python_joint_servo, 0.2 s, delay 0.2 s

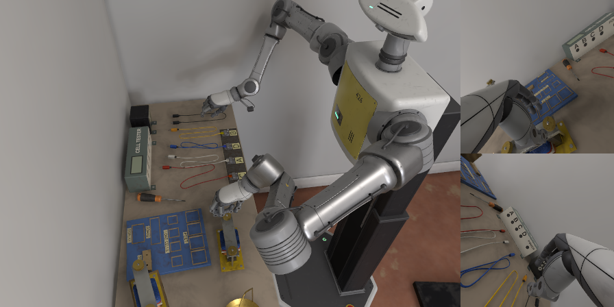R joints 31 89 -88 110 -52 -43 121, 522 -461 133, 48 -24 -84, 86 31 41, 22, tips 14 24 134, 17 77 135, 7 47 80, -11 43 71. L joints 74 43 -110 131 19 -86 126, 506 75 149, 4 0 -100, -100 -6 -4, 39, tips 14 -23 134, 25 -78 136, 7 -79 135, -11 -43 71. Torso joints 917. Base. Camera 591 752 1109, -10 -70 -71, -99 14 0
right.servo_j([0.545, 1.548, -1.542, 1.918, -0.906, -0.752, 2.105])
right.gripper.move(0.022)
right.move_thumb(0.014, 0.024, 0.134)
right.move_index(0.017, 0.077, 0.135)
right.move_middle(0.007, 0.047, 0.080)
right.move_ring(-0.011, 0.043, 0.071)
left.servo_j([1.287, 0.743, -1.925, 2.291, 0.329, -1.494, 2.201])
left.gripper.move(0.039)
left.move_thumb(0.014, -0.023, 0.134)
left.move_index(0.025, -0.078, 0.136)
left.move_middle(0.007, -0.079, 0.135)
left.move_ring(-0.011, -0.043, 0.071)
torso.move(0.917)
base.move(0.000, 0.000, 0.000)

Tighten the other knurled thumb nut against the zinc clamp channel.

right.servo_j([0.544, 1.546, -1.542, 1.917, -0.907, -0.753, 2.105])
left.servo_j([1.278, 0.697, -1.902, 2.280, 0.375, -1.583, 2.265])
left.gripper.move(0.040)
left.move_index(0.025, -0.078, 0.135)
left.move_ring(-0.011, -0.044, 0.071)
